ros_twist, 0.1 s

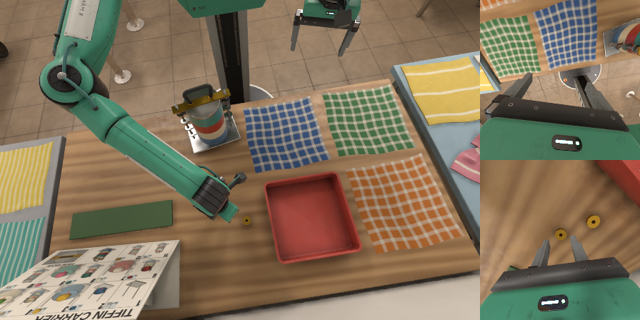R 698 -113 58, 0 0 -100, 71 70 0, 43. L 375 208 330, 0 -1 -100, -36 -93 1, 110. Base. Camera 816 -29 763, -36 -1 -93, 14 99 -6

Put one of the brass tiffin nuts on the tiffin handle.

right_twist: {linear: {x: 0.000, y: -0.001, z: -0.010}, angular: {x: 0.00, y: 0.00, z: 0.00}}
right_gripper: {position: 0.040}
left_twist: {linear: {x: 0.000, y: 0.000, z: 0.000}, angular: {x: 0.00, y: 0.00, z: 0.00}}
left_gripper: {position: 0.110}
cmd_vel: {linear: {x: 0.000, y: 0.000}, angular: {z: 0.00}}
